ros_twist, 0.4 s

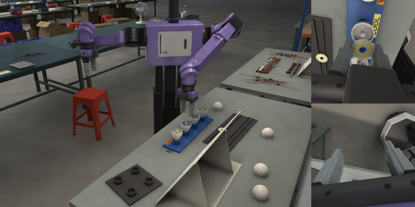R 310 -470 328, 0 0 -100, -97 24 0, 75. L 474 18 149, 0 1 -100, -68 -73 -1, 42. Base. Camera 1653 -230 770, -90 7 -43, 8 100 -1

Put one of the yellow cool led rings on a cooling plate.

right_twist: {linear: {x: 0.000, y: 0.000, z: 0.000}, angular: {x: 0.00, y: 0.00, z: 0.00}}
right_gripper: {position: 0.075}
left_twist: {linear: {x: 0.007, y: -0.002, z: -0.075}, angular: {x: -0.02, y: 0.00, z: 0.00}}
left_gripper: {position: 0.036}
cmd_vel: {linear: {x: 0.000, y: 0.000}, angular: {z: 0.000}}
